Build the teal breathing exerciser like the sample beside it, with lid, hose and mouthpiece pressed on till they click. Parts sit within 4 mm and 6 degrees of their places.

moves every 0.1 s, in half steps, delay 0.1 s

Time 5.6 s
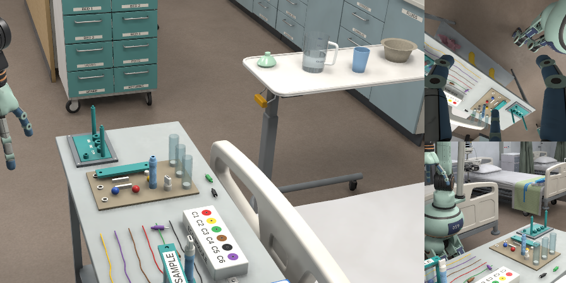C531 R397677531499600500450500586142t500418647i571541647m429541647e320607570

hold
B504499500
B516496500
B530493500
B543489500
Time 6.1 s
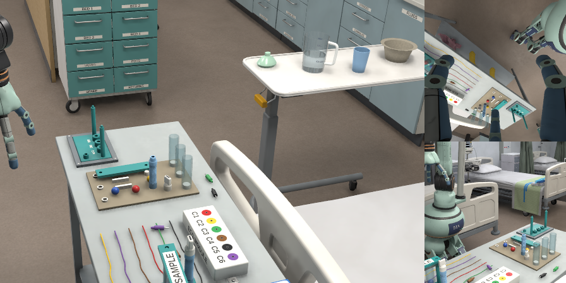C531 R403677533500600500450500586142t500418647i571541647m429541647e326607572

B552487500
B556486500
B554487500
B547489500
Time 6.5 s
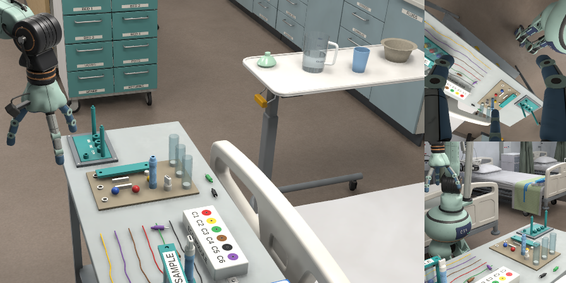C531 R427678540499600500450500586142t500418647i571541647m429541647e350607579

B536491500
B522494500
B508498500
hold
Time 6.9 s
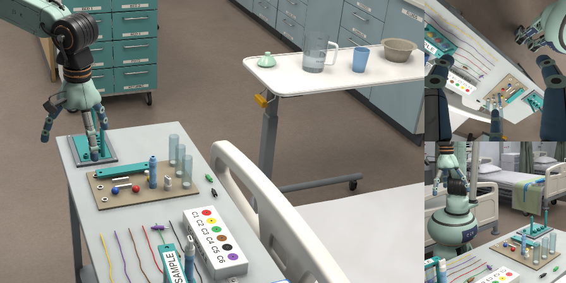C531 R439678543499600500450499586142t500418647i571541647m429541647e361607582

hold
hold
hold
hold
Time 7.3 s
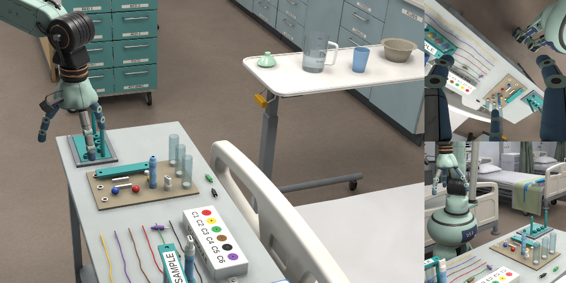C531 R438677543499600500450500586142t500418647i571541647m429541647e360607582

hold
R499500503t500501500i499500500m501500500
R505506511500502500500t500512500i490494500m510494500
R511514524500504500500
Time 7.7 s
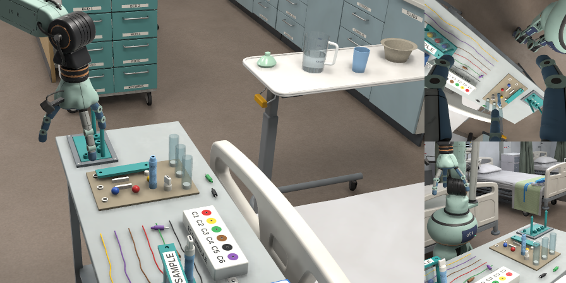C531 R438678544499600500450500587142t500421647i568540647m432540647e360607582

R520528548500508500500t500511500i491495500m509495500
R527538569500512500500t500507499i491495499m509495499
R533546582500514500500t500506500i491495500m509495500
R536550589502516499500t500505500i491495500m509495500
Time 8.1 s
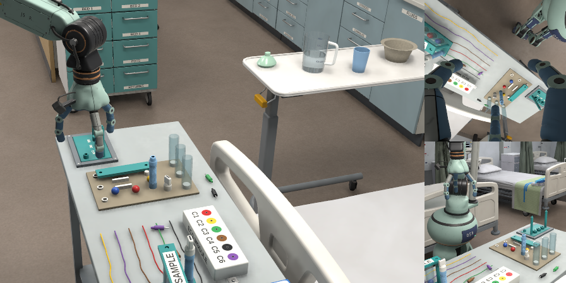C531 R444686558499600500457500590114t500434647i555532647m445532647e362607583

R537550591502516499500t500506500i490494500m510494500
R535550592502516499500t500507500i490494500m510494500
R535552592501516497500t500508500i490494500m510494500
R538552593501516497500t500508500i490494500m510494500
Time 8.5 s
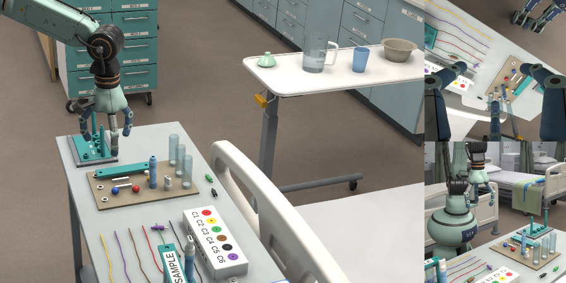C531 R452697578499600499469500595091t500442647i544526647m456526647e369609586

R537550591502516499500t500508500i490494500m510494500
R537550591502516499500t500508500i490494500m510494500
R538552593502516499500t500508500i489494500m511494500
R538552593502516499500t500511500i489494500m511494500
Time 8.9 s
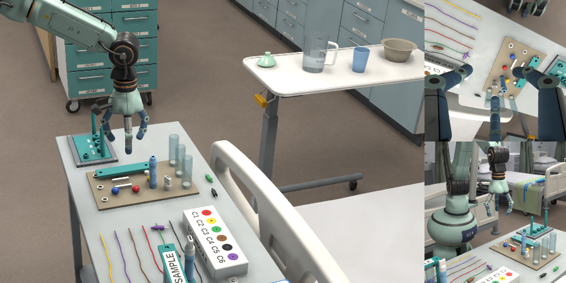C531 R460709599499600499481501598068t500452647i533519647m467519647e379614591

R537550591502516499500t500512500i489494500m511494500
R536550589502516499500t500512500i490494500m510494500
R533548584502514499500t500512500i495497500m505497500
R532542576501512497500t500513500i496498500m504498500
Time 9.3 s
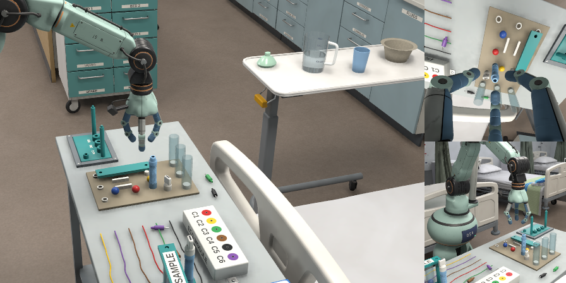C531 R468720618499600499492501600041t500466647i522513647m478513647e391622598

R523530555501510497500t500504500i497499499m503499499
R513518534502506499500t500512496i483490492m517490492
R507508515t500504500i499499500m501499500
Rt500515495i485491492m515491492
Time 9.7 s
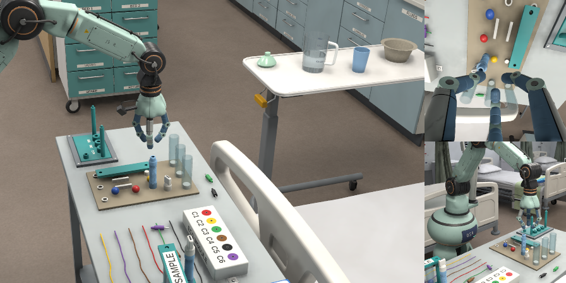C531 R471724627500600500498500600018t500478645i512507643m488507643e395627603

Rt500499501i508504503m492504503
Rt500498501
Rt500494503
R499500498500504500500i505503502m495503502
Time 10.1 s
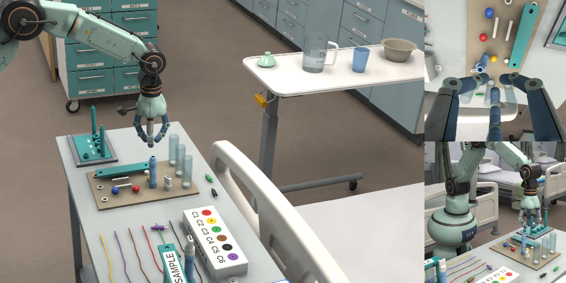C531 R471724627500600500497500600027t500478646i518510646m482510646e395627602

R498500496500510500500
R498502495500518500500
R497504493500526500500
R499506492500530500500
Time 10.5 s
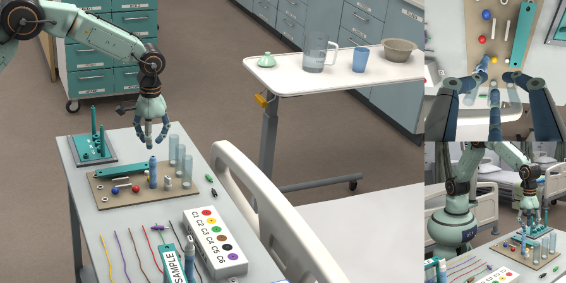C531 R471725626500600500511500599030t500477647i520511646m480511646e395626602

R499508494500534500500
R498512496500536500500
R498512496500536500500
R499512498500536500500
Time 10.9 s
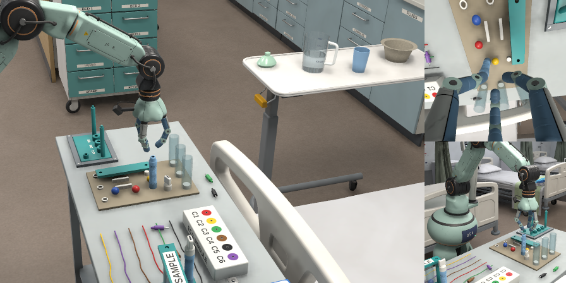C531 R470727625500600500537500593030t500477647i520511646m480511646e395626602

R499514498500534500500
R500522500500532500500
R500534500502526499500
R500554500502516499500
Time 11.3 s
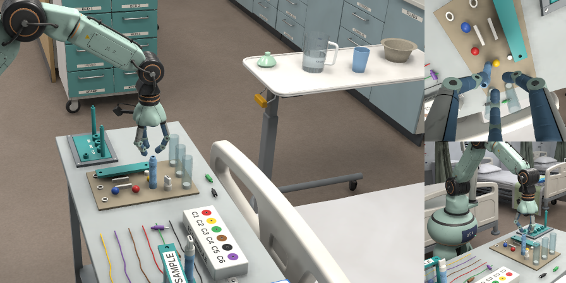C531 R470732625500600500558500582030t500477647i520511646m480511646e397628602

R500568500
R502558499
R500536500
R498516501
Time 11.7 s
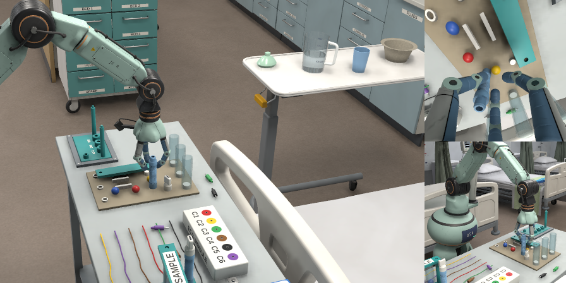C531 R470744624500600500560500580030t500477647i520511646m480511646e401632604

R500504500
hold
hold
R500512500
R500526500498498501500
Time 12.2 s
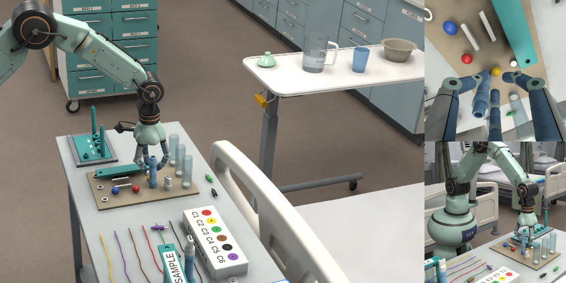C531 R470745624500600500560499580030t500477647i520511646m480511646e402633604

R498536501
R500540500t500505500i496498500m504498500
R500534500t500503499i497498499m503498499
R500524500t500504500i497498500m504498500
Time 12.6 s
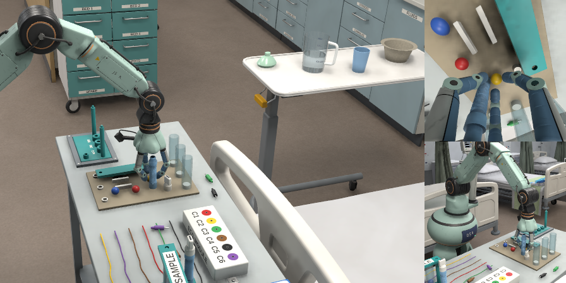C531 R470753624500600499559501581025t500480647i517510646m482510646e405637605

R500512500t500503499i497498499m503498499
Rt500502501i499499501m501500501
R500500500t500502499i497498499m503498499
Rt500505498i493496497m507496497
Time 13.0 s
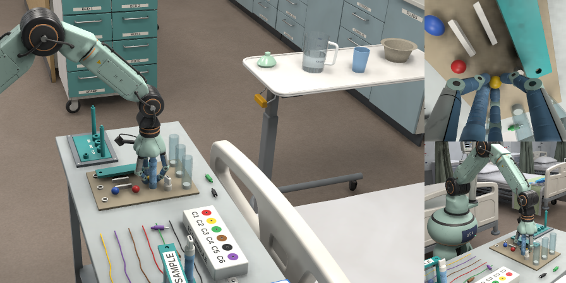C531 R470755624500600499559500581021t500482647i516509647m484509647e405637605

R500498500t500507496i490495495m510494495
R498486501m509495495
R495472504500496500500t500507497
R482456523500490500500i491495495
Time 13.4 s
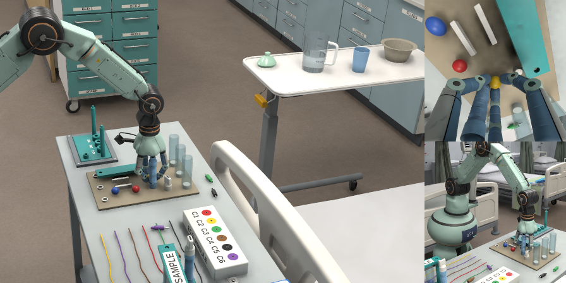C531 R470752625500600499558500581018t500483646i515508646m485508646e404636605

R464442542500484500500
R448440561500480500500
R440444571500476500500
R437450575501476502500
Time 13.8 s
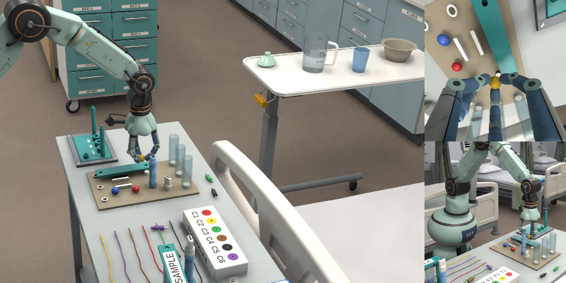C531 R460739637501600499545500589018t500483646i515508645m485508646e394627608

R436454577501476502500
R435458580501476502500
R433460581501478502500
R433462581501478502500
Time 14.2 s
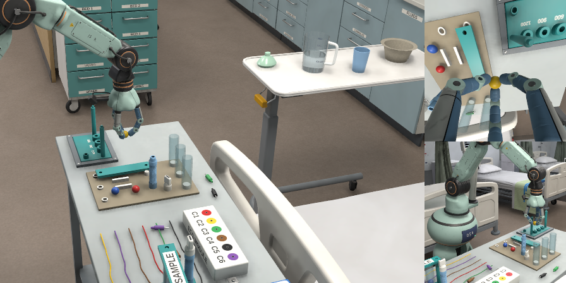C531 R445730655500600500529500596018t500483646i515508645m485508646e384622612

R433466581500476500500
R432470583500476500500
R432478582501476502500
R436488577501478502500
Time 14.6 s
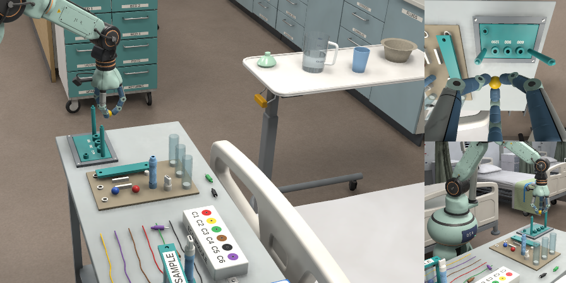C531 R430723673500600499511501599018t500483646i515508645m485508646e377620617

R444498569503482501500
R462512546501486502500
R481518522501492502500
R493514508
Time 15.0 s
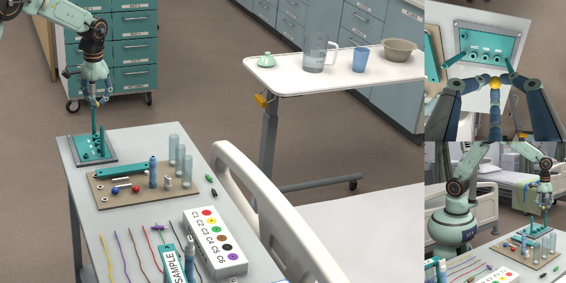C531 R422725683500600500500500600018t500483646i515508645m485508646e375622622

hold
R500500500
hold
R502502499500498500500
R502514499
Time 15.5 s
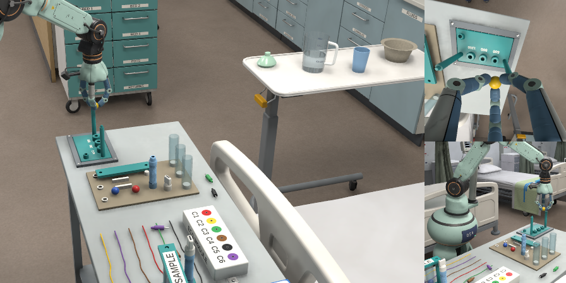C531 R421725684500600500500500600018t500483646i515508645m485508646e375622622

R500530500
R498554501
R497574499
R499582498
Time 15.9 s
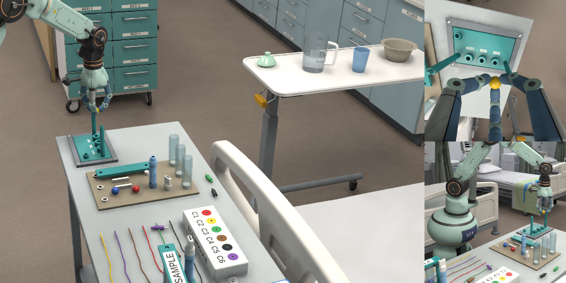C531 R421735684500600500499500600018t500483646i515508645m485508646e378626626

R499576498
R499554498
R499536498501498497500t500505498i494496497m507496497
R500518500t500502499i498499499m502499499
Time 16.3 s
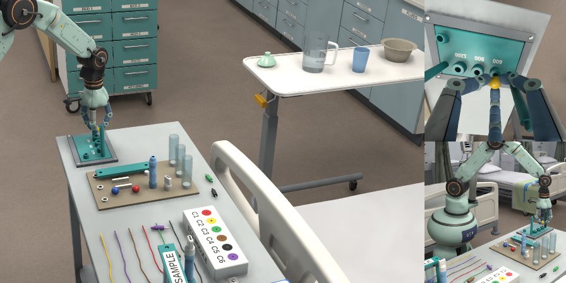C531 R421749683500600500499500600018t500483646i515508645m485508646e381630630

R500506500500500500500t500499500i501501500m499501500
R500500500t500497500i502502500m497502500
Ri502501500m498501500
hold
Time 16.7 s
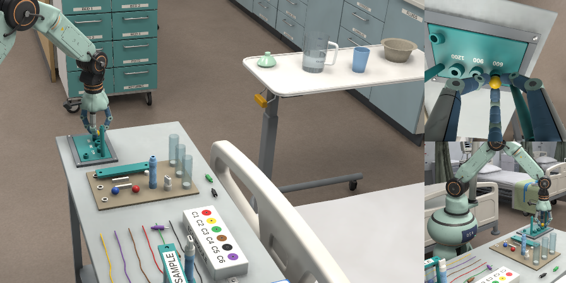C531 R421750683500600500499500600023t500481646i516510646m483509646e382631630

Rt500499500m499501500
Rt500499500i502501500m498501500
R500492500t500498501i502501501m498501501
R500480500t500496501i503502501m497502501
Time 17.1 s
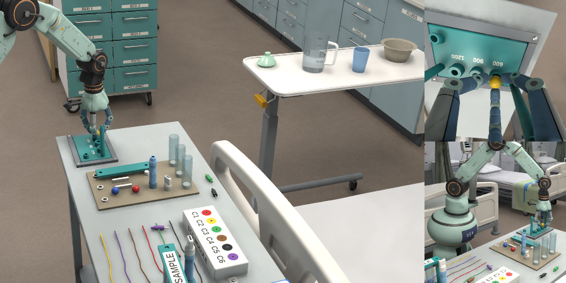C531 R421750683500600500499500600026t500479646i518510646m482510646e381631630

R501458497t500495501i504502501m496502501
R501434493500502500500t500496500
R506420480
R511416462500502500500i501501500m499501500
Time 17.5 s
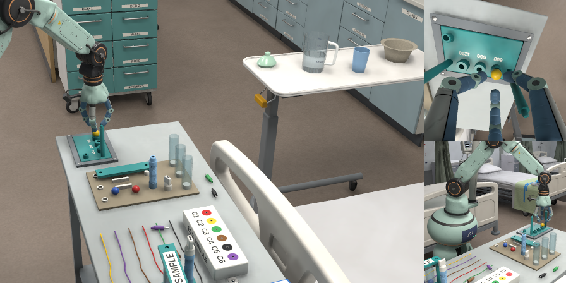C531 R421739682500600500500500600035t500474647i522512647m478512647e378625624

R519428441
R527444424498502501500
R531466413498502501500
R532486406500502500500
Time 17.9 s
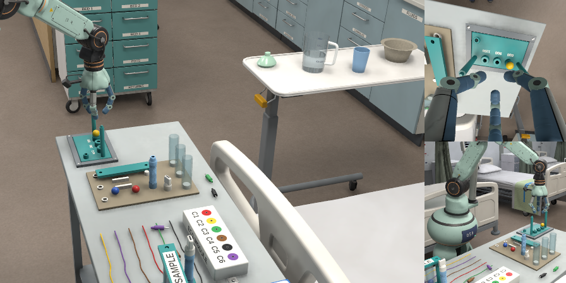C531 R426724668500600500501500600036t500474647i522513647m478513647e374617612

R533502404
R533510404497502499500
R532520406497504499500
R532526406
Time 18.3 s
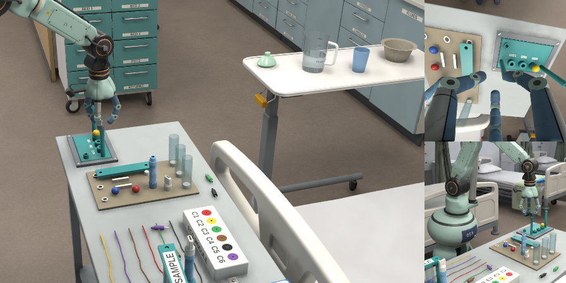C531 R433725647500600500503500600036t500474647i522513647m478513647e374614604

R531532409
R529536410498502501500
R529542410
R531546413499502498500
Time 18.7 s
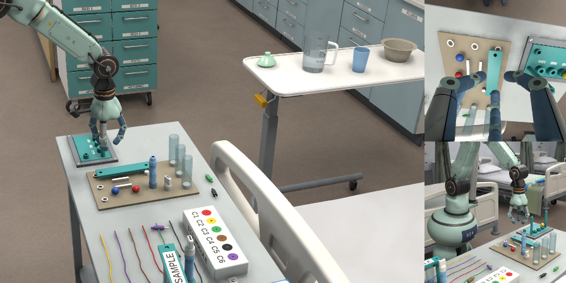C531 R440732626500600500504500600036t500474647i522513647m478513647e379615599

R528546421499504498500
R523546430
R517538451
R510528474
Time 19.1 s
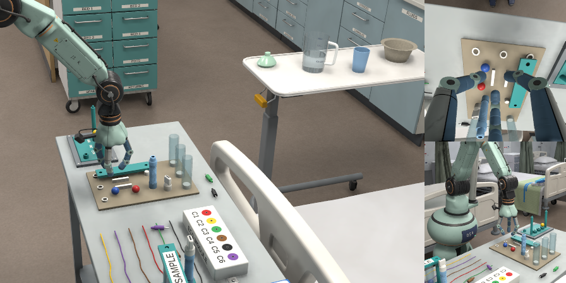C531 R445743610500600501506499600036t500474647i522513647m478513647e386619596

R504514489
hold
R500500500
hold
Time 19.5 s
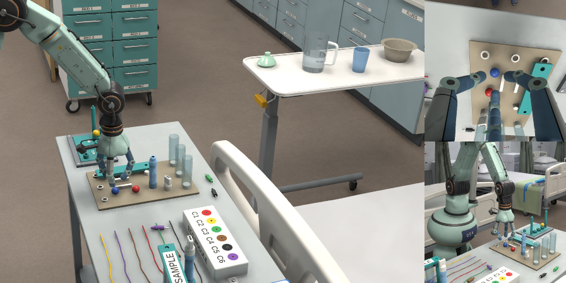C531 R446745608500600500506500600036t500474647i522513647m478513647e387619596

Rt500502500i499499500m502499500
R500508500t500503499i496497498m505497498
R500520500t500501500i499499500m501499500
R502532499t500501500
R502540499498500501500t500501501i499500501m501500501
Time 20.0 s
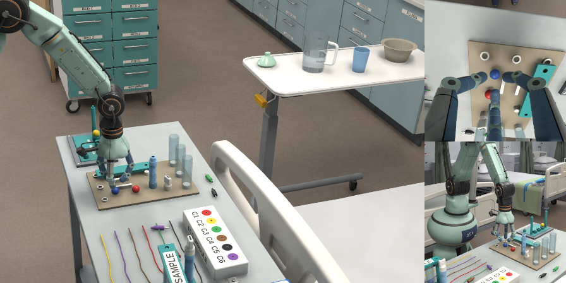C531 R446749608500600500506500600032t500476646i521512646m480511646e390621597

R502536499t500504500i496498500m504498500
R500526500t500505500
R498514501t500501499i498499499m502499499
R498506501t500504499i494497498m506497498
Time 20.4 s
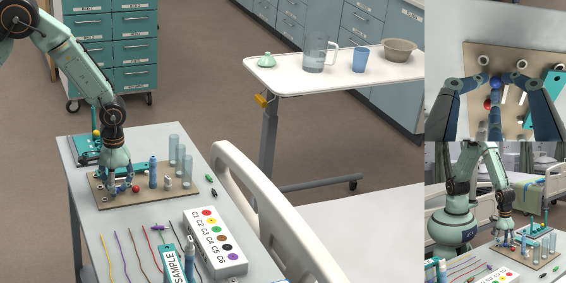C531 R447755607500600499506501600024t500480646i517510646m483510646e394624598

Rt500501500i499500500m501500500
Rt500504499i496498498m504497498
Rt500506498i493496497m507495497
R500492500500502500500t500508497i490494495m510494495
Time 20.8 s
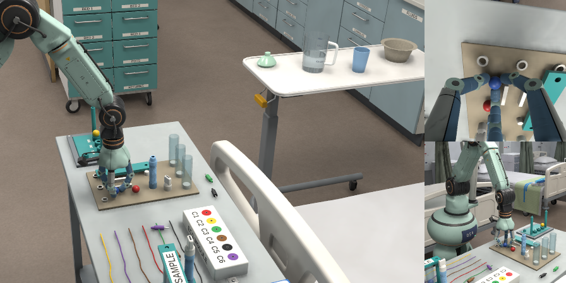C531 R447756608500600499506501600020t500481646i515509645m485509646e394624598

R500480500
R495460513500504500500
R487442534500506500500
R482436557500510500500
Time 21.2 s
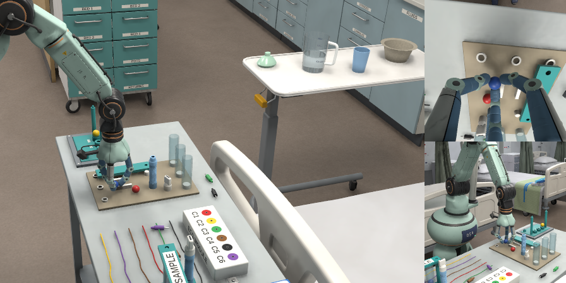C531 R445747611500600499509501600019t500482646i515509645m486508645e388620598

R478438572500512500500
R475440580500512500500
R473444585503512501500
R471448586503510501500
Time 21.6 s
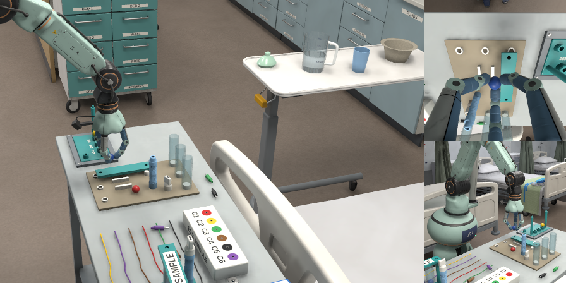C531 R440734628501600499518501598019t500482646i515509645m486508645e378616601

R472452589501510502500
R472456589501512502500
R471462592502512499500
R471468590502512499500
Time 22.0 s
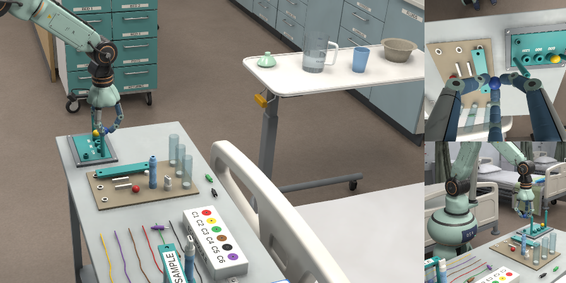C531 R434724648501600499527501596019t500482646i515509645m486508645e374614605

R470476588503510501500
R477494574501508502500
R485512553501506502500
R494536529503504501500
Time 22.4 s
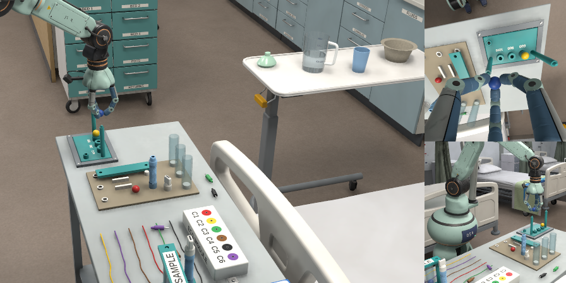C531 R428722664500600499533501594019t500482646i515509645m486508645e374617612

R498558510
R500574500
R500582500
R500566500
